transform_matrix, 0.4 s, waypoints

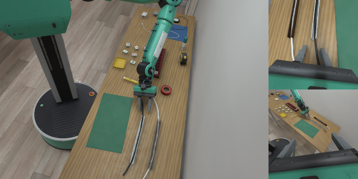R 578 -158 1224, -2 85 -53, 94 19 28, 110. L 497 417 823, 56 -15 -82, -58 -77 -26, 42. Camera 978 116 1695, -56 26 -79, 34 94 8
right matrix: -0.339 0.941 -0.018 0.578 0.491 0.194 0.849 -0.158 0.802 0.279 -0.528 1.224; gripper: 0.110
left matrix: 0.592 -0.580 0.560 0.497 -0.618 -0.773 -0.148 0.417 0.518 -0.258 -0.816 0.823; gripper: 0.042

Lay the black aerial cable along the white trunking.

right matrix: -0.340 0.940 -0.018 0.577 0.491 0.193 0.850 -0.158 0.802 0.280 -0.527 1.224
left matrix: 0.593 -0.578 0.561 0.495 -0.624 -0.770 -0.133 0.413 0.509 -0.271 -0.817 0.826; gripper: 0.043
